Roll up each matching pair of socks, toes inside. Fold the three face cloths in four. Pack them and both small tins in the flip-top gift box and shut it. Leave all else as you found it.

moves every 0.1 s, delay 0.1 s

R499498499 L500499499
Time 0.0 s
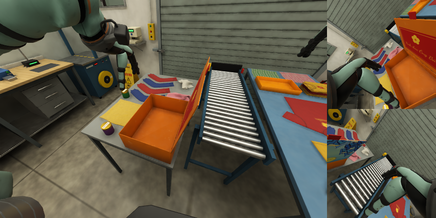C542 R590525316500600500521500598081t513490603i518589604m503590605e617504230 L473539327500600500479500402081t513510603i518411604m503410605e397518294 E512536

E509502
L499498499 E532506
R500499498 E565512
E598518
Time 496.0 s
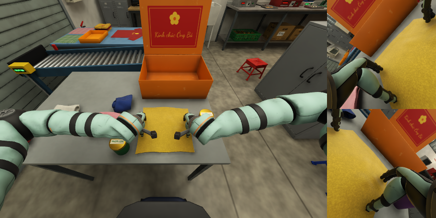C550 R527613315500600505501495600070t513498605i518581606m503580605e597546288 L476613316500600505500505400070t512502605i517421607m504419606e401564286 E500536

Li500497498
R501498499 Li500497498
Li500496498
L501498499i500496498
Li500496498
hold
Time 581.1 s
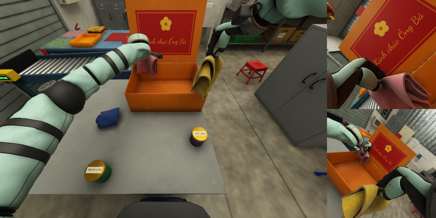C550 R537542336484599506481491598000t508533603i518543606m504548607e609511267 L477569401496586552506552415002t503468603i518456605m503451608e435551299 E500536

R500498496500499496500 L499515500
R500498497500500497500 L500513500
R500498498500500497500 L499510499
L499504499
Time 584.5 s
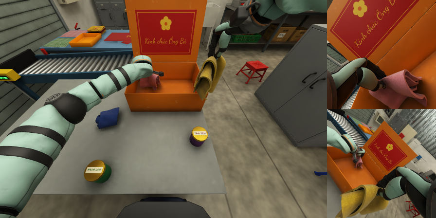C550 R538541335492600505479493598000t508533603i518543606m504548607e607509267 L478591391497593537508537408002t503469604i518457605m503451607e431560297 E500536

L500503490495499500500
L500503491496499499500
L500504491496500499500
L500504490495500500500
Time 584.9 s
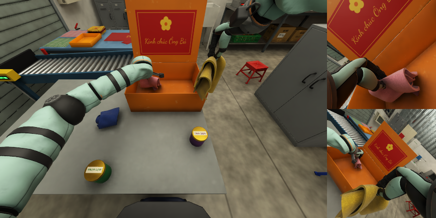C550 R538541335492600505479493598000t508533603i518543606m504548607e607509267 L479593388497595531509531405002t502469604i518457605m503451607e430561297 E500536

L499504490495499500500
L500505491495499499500
L500505492495500499500t516459475
L500505492495500500500
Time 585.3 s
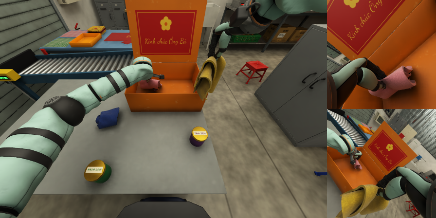C550 R538541335492600505479493598000t508533603i518543606m504548607e607509267 L479596384498597525510525404002t502469604i518457605m503452607e429562297 E500536

L499505492495500500500
L500505491494500499500
L500506491494500499500
L500508492494500500500
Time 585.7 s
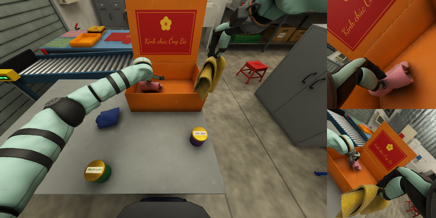C550 R538541335492600505479493598000t508533603i518543606m504548607e607509267 L479599381499599516510516402002t502469604i518458605m503452607e429563297 E500536

L500508492494500500500
L500507493494500499500
L500505494495500499500
L500503495496500500500
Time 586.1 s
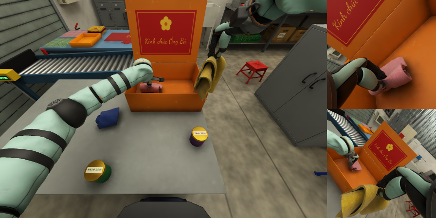C550 R538541335492600505479493598000t508533603i518543606m504548607e607509267 L479603378500600508510508401002t502470604i518458605m503452607e429564297 E500536

L500501496
hold
hold
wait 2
L499500497499500500500
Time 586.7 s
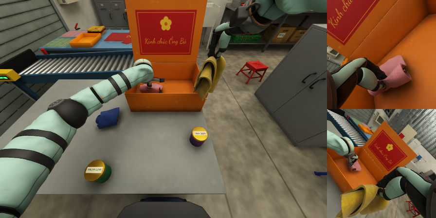C550 R538541335492600505479493598000t508533603i518543606m504548607e607509267 L479605377499600505510505401002t502470604i518458605m503452607e430564297 E500536

L499502496498499499500
L500503495497499499500
L500504495497499500500
L500505495497499500500
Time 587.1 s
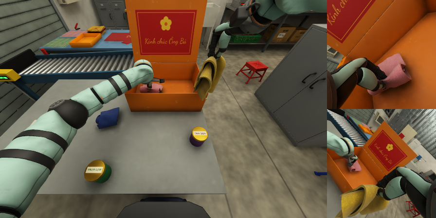C550 R538541335492600505479493598000t508533603i518543606m504548607e607509267 L480606375500600502511502401002t502470604i518458605m503452607e430565296 E500536

L501505494496499500500
L500506495497500500500
L500507495497500499500
L500507496497500499500
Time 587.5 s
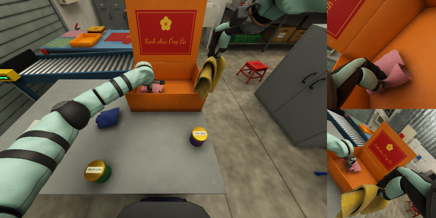C550 R538541335492600505479493598000t508533603i518543606m504548607e607509267 L480610374500600497512497401002t502470604i517458605m503453607e431566296 E500536

L500506497
L500504497499500500500
hold
Lt516457475
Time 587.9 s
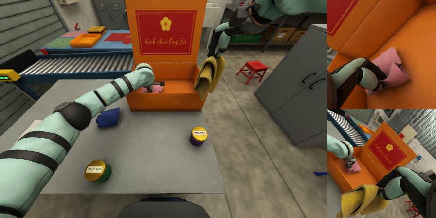C550 R538541335492600505479493598000t508533603i518543606m504548607e607509267 L480612373501600495512495401002t502470604i517458604m503453606e432567297 E500536

hold
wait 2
L499495499501500500500
L499491499e498494501
L500493499501500500500e499494500
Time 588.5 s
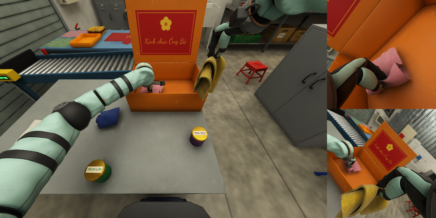C550 R538542335492600505479493598000t508533603i518543606m504548607e607509267 L480610373501600496512496401002t502470604i517458604m503453607e431567296 E500536

hold
hold
L499498498
hold
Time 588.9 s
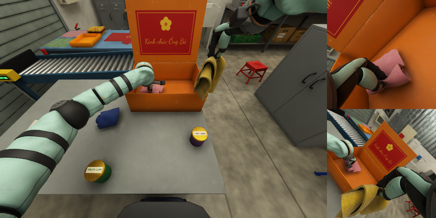C550 R538542335492600505479493598000t508533603i518543606m504548607e607509267 L480610373501600496512496401002t502470604i517458604m503453607e431565297 E500536

Lt516458476
Lt514466484i499516491m501512493
Lt511491497i500495499m501495498
L499497498t511514501i500480501m501484499
L499497498501500500500t511521501i500475501m501481499
Lt509523500i500476500m500482499
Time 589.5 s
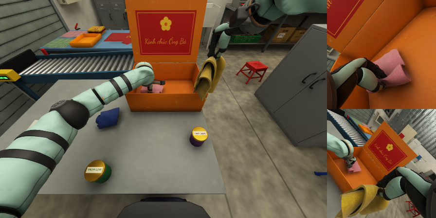C550 R538542335492600505479493598000t508533603i518543606m504548607e607509267 L480609373500600496512496401011t506471604i518450605m504446606e430565296 E500536

L499498499t503512499i500489499m500492499
L499497499t500503500i500498500m500498500
Li500502500
L500497499
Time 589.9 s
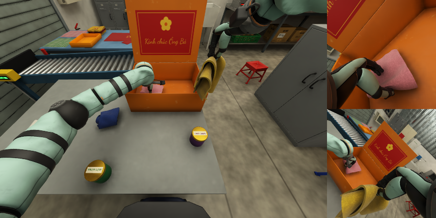C550 R538542335492600505479493598000t508533603i518543606m504548607e607509267 L480609373500600497512497401049t514491604i517430605m504430605e430565296 E500536

L500497499501500500500m500501500
L499497498
L499497498
hold
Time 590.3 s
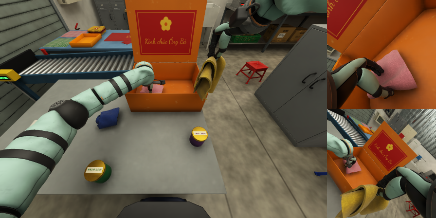C550 R538542335492600505479493598000t508533603i518543606m504548607e607509267 L480609373500600498512498401047t513491605i517431605m504431605e430565296 E500536

hold
L499497499
hold
hold
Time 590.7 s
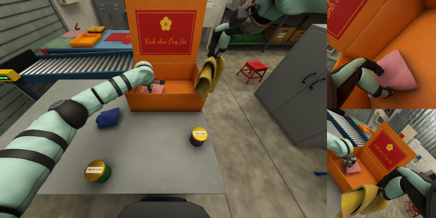C550 R538542335492600505479493598000t508533603i518543606m504548607e607509267 L480608373500600498512498401046t513491605i517431605m504431605e430565296 E500536

hold
L500494498501501500500
L500490498
L499487498
L499485497501501500500
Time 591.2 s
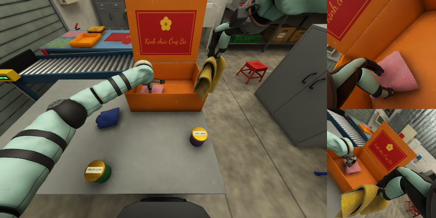C550 R538542335492600505479493598000t508533603i518543606m504548607e607509267 L480606373500600499512499401046t513491605i517431605m504431605e429564297 E500536

L500483497
L500481497501501500500
L498478497501501500500
L498475496502502500500
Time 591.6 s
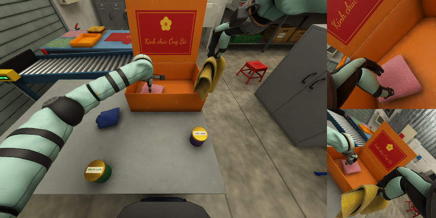C550 R538542335492600505479493598000t508533603i518543606m504548607e607509267 L480600372500600500510500401046t513490605i517431605m504431605e428562297 E500536

L497472494502502500500
L496469493502502500500
L496468494503503500500
L496470494503503501500
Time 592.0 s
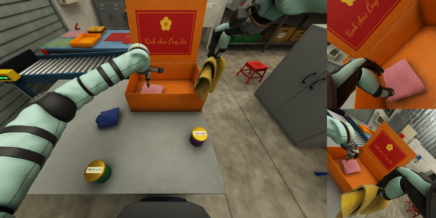C550 R538542335492600505479493598000t508533603i518543606m504548607e607509267 L479590371500600503508503400046t513490605i517431605m504431605e424557297 E500536

L497475494502502501500
L497480495501502500500
L499488497
hold
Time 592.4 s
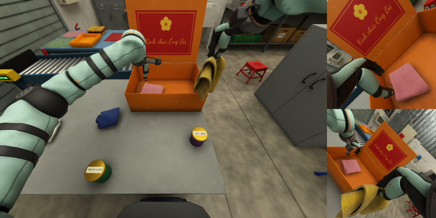C550 R538542335492600505479493598000t508533603i518543606m504548607e607509267 L478577369500600507503507400046t513490605i517431605m504431605e422553297 E500536

hold
hold
R497496500500499500500 L497495496500503498500t500496500i500505500m500505500
R493494502500498499500 L494491494500506495500
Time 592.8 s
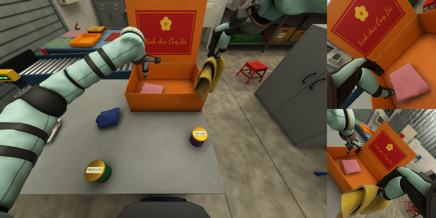C550 R538542335492600505479493598000t508533603i518543606m504548607e607509267 L478576369500600507502507400046t513490605i517432605m504432605e422552297 E500536

R490492504500498499500 L491488492499509493500t500496500i500505500m500505500
R489491505500498499500 L489486491499511492500t500495500i500505500m500504500
R489490506499498499500 L489485491499512491500i500503500
R489490506499497499500 L490484490498512491500t500497499m500501500
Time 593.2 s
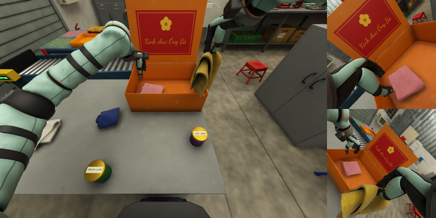C550 R534539338493600504476494597000t508533603i518543606m504548607e604508270 L475571366512599505489506401034t513485605i517438605m504438605e414553294 E500536

R489490506500497499500 L490485490498512491500t500488498i500508499m500505499
R489490506500497499500 L491484490499513491500t500496499i500502500m500501500
R488491506500497499500 L491485489499513492500t499501500i500499500
R489492506500498499500 L492487490499511493500
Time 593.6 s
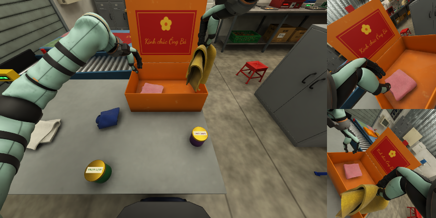C550 R529535341494600503472496596000t508533604i518543606m504548607e598507274 L471565362525597499471507405023t513478604i517443605m504441605e406554291 E500536

R491493505500498499500 L494490490499510495500
R492494505 L497493491500509497500
R494496504500499500500 L499495491501508498500
R495497504500498499500 L500496491501507499500
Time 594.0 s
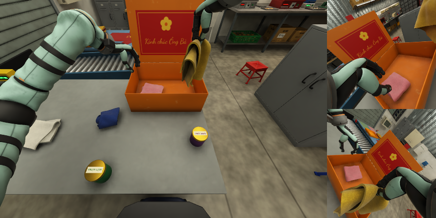C550 R525533344495600502469497595000t508533604i518543606m504548607e593506277 L469562358531595495457509410029t512481604i517440605m504440605e403555288 E500536

R495497503 L501496491502507501500
R494497503 L502497491503507502500
R494497503500499500500 L502497491504508502500
R495498503500498500500 L502497491505508503500
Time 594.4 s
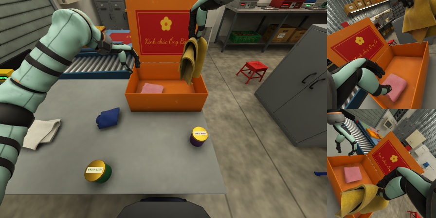C550 R522532346496600502468497595000t508533604i518543606m504548607e590505279 L469561354529596495448512416029t512482604i517440605m504440605e401556288 E500536

R495498504 L502497491506508504500
R495498504500499499500 L503496490507508505500
R495497503500498499500 L503496490508508506500
R495497503 L503497490509508506500
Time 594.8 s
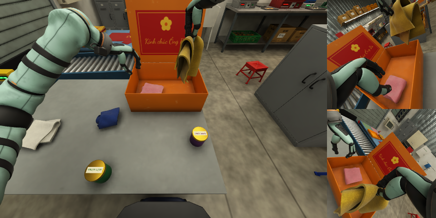C550 R520532348497600501466498594000t508533604i518543606m504548607e587506281 L470560351524597501438516423029t512482604i517440605m504440605e400557287 E500536

R495498503 L504497490509508506500
R496498503501499500500 L504497490510509507500
R496498503 L504497490511509508500
R496498503500499499500 L504498490511508508500
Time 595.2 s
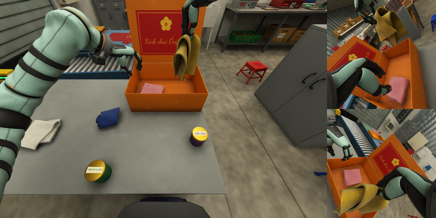C550 R518531350497600502464498593000t508533604i518543606m504548607e585506282 L471559347513598515426520436029t512482604i517440605m504440605e399557286 E500536

R496497503 L504498489511508509500
R495497503500499500500 L504498489512509509500
R496498502500498500500 L505497490513509509500
R496498502 L505498490513508509500
